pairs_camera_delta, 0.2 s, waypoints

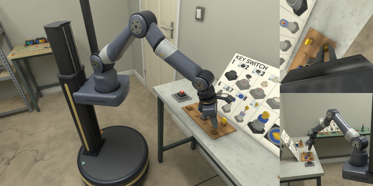R 336 137 774, 38 83 40, -36 53 -77, 17. Base. Camera 1417, -6 -83 -55

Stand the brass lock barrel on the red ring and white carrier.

position x=-22 y=-64 z=+41 rotation rx=+0.3 ry=-0.1 rz=+0.1 grip=-7 | base forward=+0 left=+0 turn_left=+0.0
